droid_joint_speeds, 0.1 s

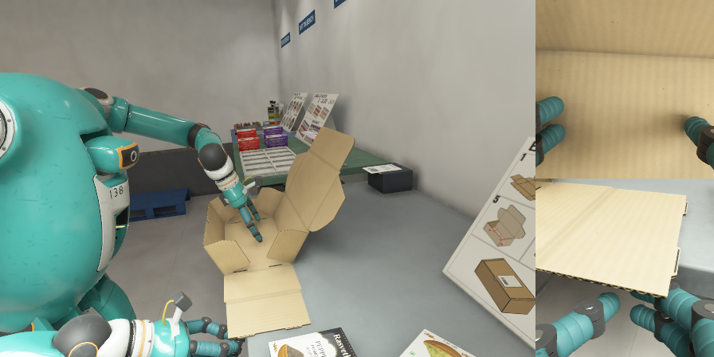R joints -18 43 -10 122 -157 19 -79, 370 -294 772, 84 29 -47, 33 -94 1, 6, tips 0 -12 146, 12 11 147, -12 11 147. L joints 71 34 -71 107 -136 90 -5, 457 41 821, 38 4 -92, -1 -100 -4, 92, tips 0 55 145, 12 -54 147, -12 -54 146. Torso joints 472. Base. Camera 402 -735 1197, 12 95 -29, 98 -16 -9

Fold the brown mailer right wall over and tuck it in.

[-0.01, 0.12, 0.24, 0.25, 0.57, 0.34, -0.30, 0.95, 0.000, 0.000, 0.000, 0.000, 0.000, 0.000, 0.000, 0.000, 0.000, 0.01, 0.00, 0.00, 0.00, 0.00, 0.01, 0.00, 0.39, 0.000, 0.000, 0.000, 0.000, 0.000, 0.000, 0.000, 0.000, 0.000, -0.002, 0.000, 0.000, 0.00]
